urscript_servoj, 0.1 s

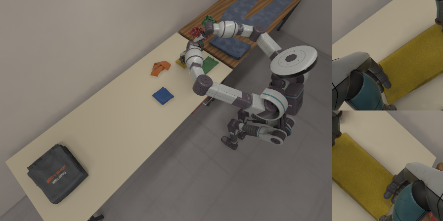R joints 123 31 -86 75 79 -77 33, 894 -122 871, -33 -6 -94, 92 19 -33, 38, tips 21 29 153, 30 87 154, 6 87 154. L joints 136 30 -107 80 87 -69 51, 873 102 866, -33 1 -94, -94 0 33, 39, tips 21 -29 153, 29 -88 154, 6 -88 155. Torso joints 305. Base. Camera 270 1105 2178, 27 -33 -90, -74 -68 2
servoj([2.1535, 0.5497, -1.5059, 1.3156, 1.3766, -1.3512, 0.5768]) # right
rq_move(174) # right
set_thumb([0.021, 0.029, 0.153]) # right
set_index([0.030, 0.087, 0.154]) # right
set_middle([0.006, 0.087, 0.154]) # right
servoj([2.3712, 0.5267, -1.8682, 1.4048, 1.5225, -1.2088, 0.8983]) # left
rq_move(172) # left
set_thumb([0.021, -0.029, 0.153]) # left
set_index([0.029, -0.088, 0.154]) # left
set_middle([0.006, -0.088, 0.155]) # left
set_torso([0.305])
set_base([0.000, 0.000, 0.0000])

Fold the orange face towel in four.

servoj([2.1754, 0.5852, -1.4982, 1.3954, 1.2988, -1.3214, 0.6853]) # right
rq_move(173) # right
servoj([2.4038, 0.5527, -1.8645, 1.4509, 1.4563, -1.1763, 0.9399]) # left
rq_move(173) # left
set_base([0.000, 0.000, -0.0001])
